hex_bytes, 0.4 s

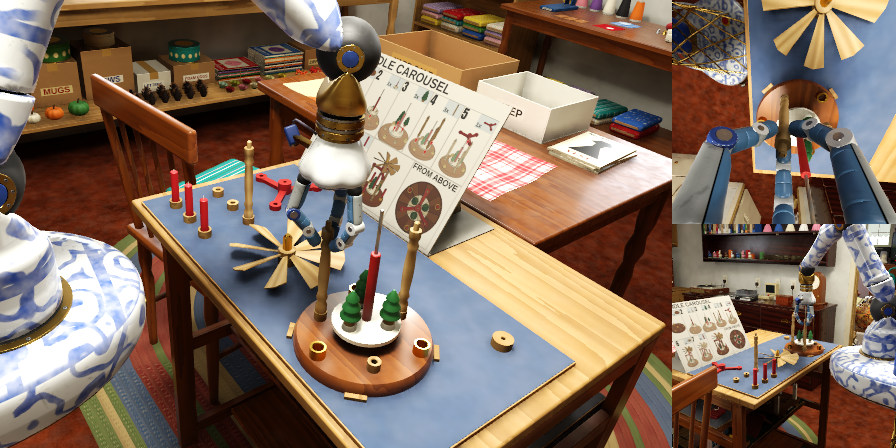R 26 435 674, -2 100 -2, 98 2 20, 16, tips 0 -16 145, 13 7 146, -14 8 145. Base. Camera 606, 4 52 85, 100 -9 0

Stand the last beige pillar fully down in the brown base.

800800800800800800CEE8007D680B84D82E80A7D381B817800800800
